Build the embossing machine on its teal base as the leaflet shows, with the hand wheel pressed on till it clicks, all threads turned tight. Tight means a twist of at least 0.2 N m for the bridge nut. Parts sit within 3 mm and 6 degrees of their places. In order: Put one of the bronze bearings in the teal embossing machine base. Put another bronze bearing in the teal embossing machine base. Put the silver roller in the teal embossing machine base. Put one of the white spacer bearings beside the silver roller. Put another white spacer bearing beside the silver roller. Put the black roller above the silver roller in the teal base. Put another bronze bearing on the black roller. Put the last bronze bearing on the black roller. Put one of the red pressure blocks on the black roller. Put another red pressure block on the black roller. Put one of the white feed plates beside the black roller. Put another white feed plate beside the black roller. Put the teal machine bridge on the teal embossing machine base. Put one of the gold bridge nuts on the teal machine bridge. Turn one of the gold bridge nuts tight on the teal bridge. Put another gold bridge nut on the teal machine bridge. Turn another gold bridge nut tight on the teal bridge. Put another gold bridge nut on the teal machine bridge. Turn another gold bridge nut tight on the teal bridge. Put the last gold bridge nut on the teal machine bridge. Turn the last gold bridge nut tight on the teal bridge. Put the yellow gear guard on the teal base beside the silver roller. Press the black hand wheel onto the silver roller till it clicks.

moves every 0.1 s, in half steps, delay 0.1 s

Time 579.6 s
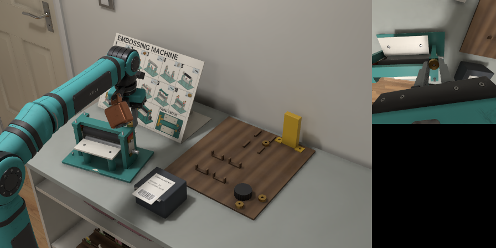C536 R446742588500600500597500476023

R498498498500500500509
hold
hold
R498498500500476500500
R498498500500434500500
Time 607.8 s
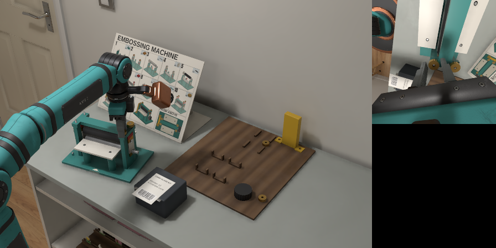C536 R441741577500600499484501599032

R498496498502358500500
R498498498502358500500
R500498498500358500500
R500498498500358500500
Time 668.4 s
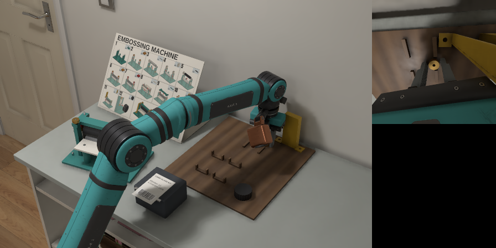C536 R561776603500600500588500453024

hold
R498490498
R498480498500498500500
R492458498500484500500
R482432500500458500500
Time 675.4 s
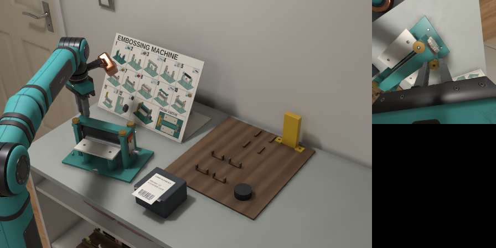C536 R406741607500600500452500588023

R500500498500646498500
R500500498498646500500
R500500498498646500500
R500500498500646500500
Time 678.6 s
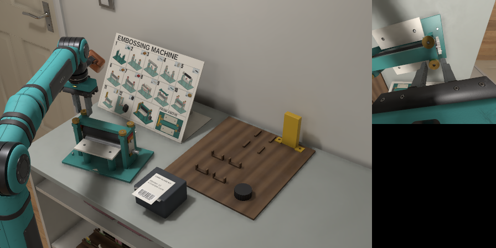C536 R406741607501600500402501522032

R500498498500358502500
R500498498500358500500
R500498498500358500500
R500498498500358500500
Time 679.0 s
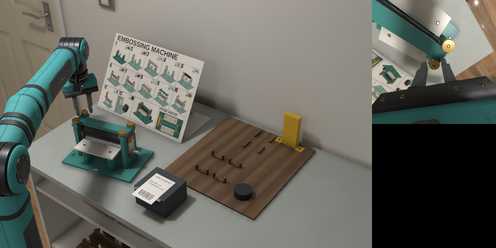C536 R406741607501600500417501445032

R500498498500358502500
R500498498498358502500
R498496498498358500500
R498498498498358500500
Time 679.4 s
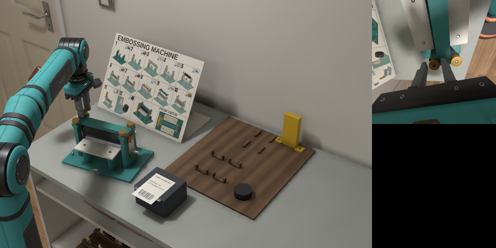C536 R406741607500600501473501404032

R498498498500358500500
R500498498498372500500
R500498498500412500500
hold
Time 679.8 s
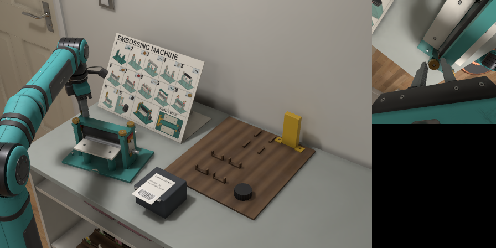C536 R406741607500600501556500417032

hold
hold
R500496498498500500500
hold
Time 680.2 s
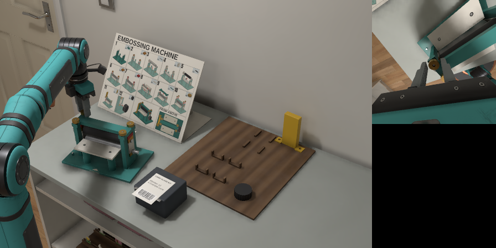C536 R406741607500600501566500425032

hold
R500498498500500500468
hold
hold
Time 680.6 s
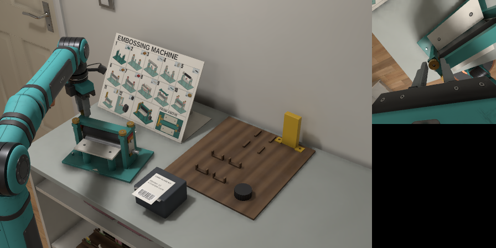C536 R406741607500600500566500425024

hold
R500498498500502500500
R500498498500532500500
R500498498500576500500
R500498498502614500500
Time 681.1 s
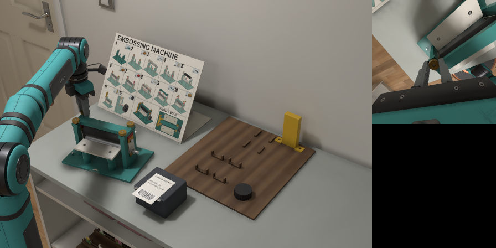C536 R406741607500600500559500419024

R500498498502634500500
R500498498502640498500
R500498498502642498500
R500498498502642498500
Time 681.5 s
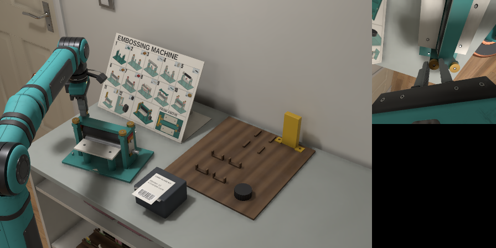C536 R406741607501600500479500402024

R500500498502642500500
R500500498502642500500
R500500498502642498500
R500500498502642498500
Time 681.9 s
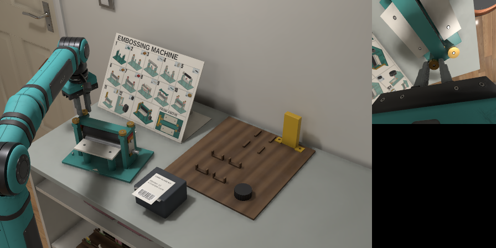C536 R406741607500600499415500447024

R500500498500642498500
R500498498500642498500
R500498498500642498500
R500498498500642498500
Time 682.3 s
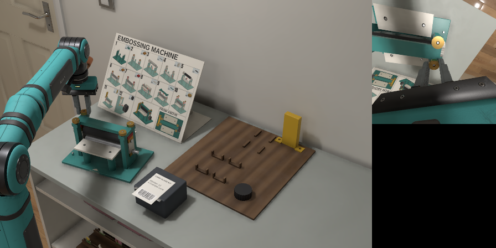C536 R406741607500600499401500515024

R500498498500642498500
R502500498500642498500
R502500498500642498500
R502498498500642498500
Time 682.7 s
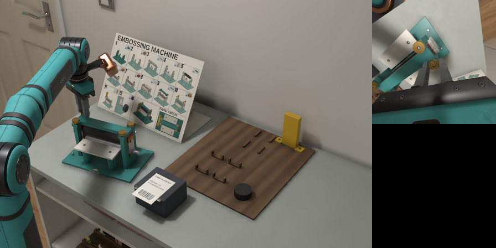C536 R405741607499600500451500587024

R502498498498642498500
R502498498498642498500
R500498498498642498500
R500498498498642498500
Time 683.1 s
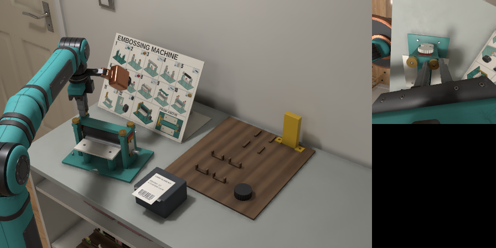C536 R406741607499600500530500595024

R500498498498642500500
R500498498500642500500
R500498498500642500500
R500498498500624500500
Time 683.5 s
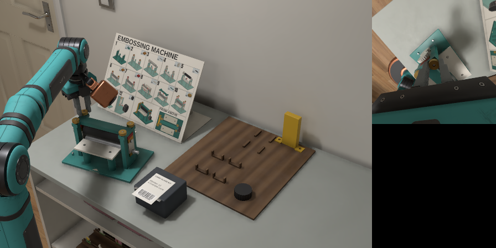C536 R406741607500600500590500544024

R500498498500584500500
hold
hold
hold
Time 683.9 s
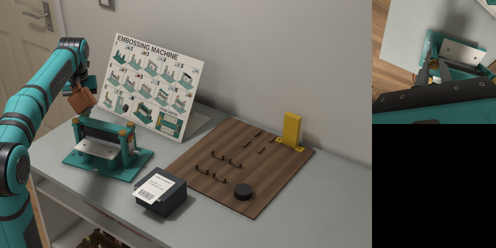C536 R406741607500600500600500509024

hold
R500498498500500500510
R500498498500500500509
hold
hold
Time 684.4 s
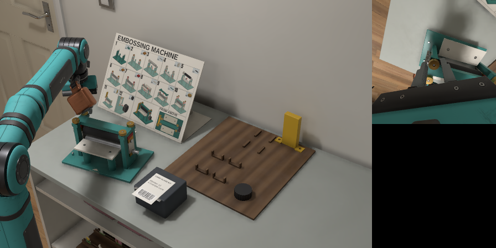C536 R406741607500600500600500509033

R501498496500498500500
R500498498500464500500
R500498498500420500500
R500498498500382500500
R500498498500364500500
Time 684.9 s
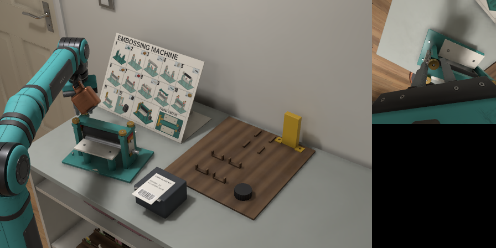C536 R406741607500600500594500534033

R498498498500360500500
R498498498500358500500
R498498498500358500500
R500498498500358500500
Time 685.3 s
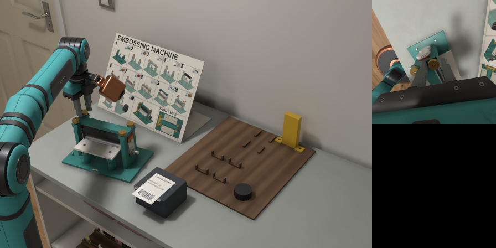C536 R406741607500600500542501591033

R500498498502358500500
R500498498502358500500
R501498496502358500500
R501498496500358500500
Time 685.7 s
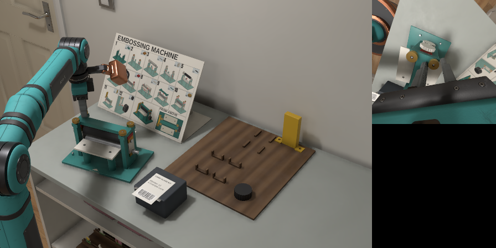C536 R406741607500600500463500593033

R500498498500358500500
R500498498500358500500
R500498498500358502500
R500496498500358502500
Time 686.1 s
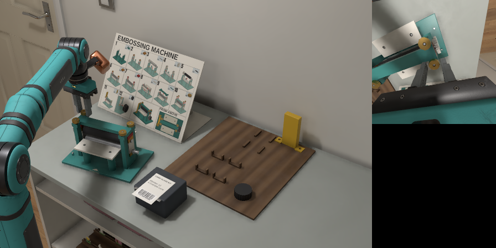C536 R406742607501600499407501538033

R500496498500358502500
R500498498500358502500
R500498498500358502500
R500498498500358502500
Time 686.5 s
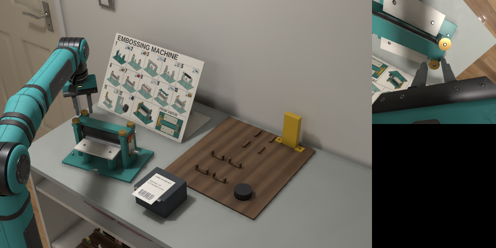C536 R406741607501600500409500459033

R500498498500358502500
R500498498500358500500
R498498498500358500500
R498498498500358500500
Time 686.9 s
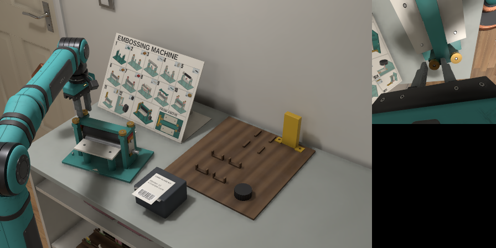C536 R406741607501600500467501406033

R498498498498358500500
R500498498498358500500
R500498498498358500500
R500498498498358502500
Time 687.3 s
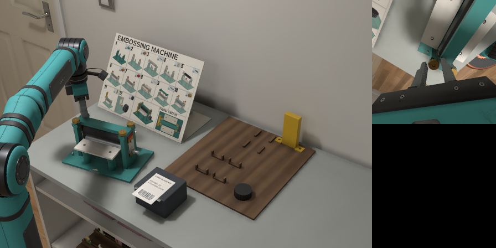C536 R406742607501600501546500411033

R500498498498372500500
R500498498500412500500
hold
hold
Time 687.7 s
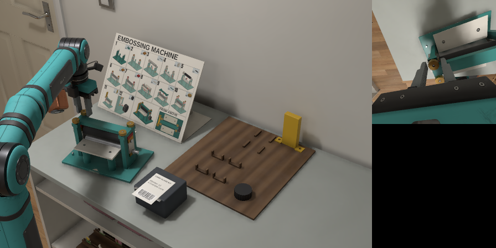C536 R406742607500600501591500458033

hold
hold
R498496498500500500468
hold
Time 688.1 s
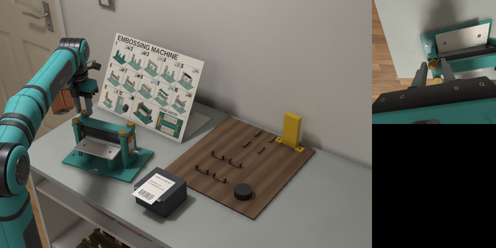C536 R406742607500600501592500461032

hold
hold
R500496498500502500500
R500496498500532500500
R500498498500576500500
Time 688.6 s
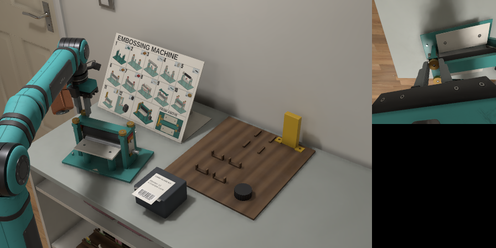C536 R406742607500600501590500457024

R500498498500614500500
R500498498500634500500
R500498498500640500500
R500498498500642500500
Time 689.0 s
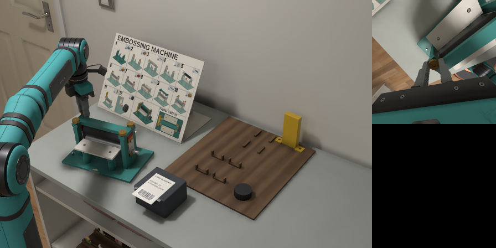C536 R406742607500600500543500410024

R500498498502642500500
R500498498502642500500
R500498498502642498500
R500498498502642498500
